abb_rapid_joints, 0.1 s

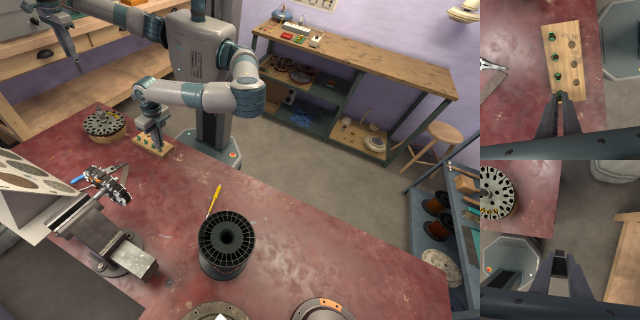R joints 115 74 -84 124 -67 110 -126, 416 -409 229, 0 -1 -100, 0 -100 1, 25. L joints 105 32 -106 119 -82 77 -7, 508 115 57, 0 0 -100, -100 1 0, 9. Torso joints 543. Base. Camera 961 637 747, -62 -22 -75, -46 88 13
T_ROB_R: MoveAbsJ [114.5,73.9,-84.3,123.7,-67.4,110.2,-126.1], vmax, fine, tool0;
T_ROB_R: g_MoveTo 25.2;
T_ROB_L: MoveAbsJ [105.3,32.0,-106.1,118.9,-82.4,76.9,-6.6], vmax, fine, tool0;
T_ROB_L: g_MoveTo 8.7;
Set_torso [542.8];
Set_base [0.0,0.0,0.0];

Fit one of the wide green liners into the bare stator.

T_ROB_R: MoveAbsJ [114.5,74.0,-84.4,123.8,-67.5,110.1,-126.2], vmax, fine, tool0;
T_ROB_R: g_MoveTo 15.8;
T_ROB_L: MoveAbsJ [108.8,31.0,-104.1,118.0,-77.6,78.9,-8.0], vmax, fine, tool0;
T_ROB_L: g_MoveTo 7.7;
Set_base [0.0,0.1,0.0];
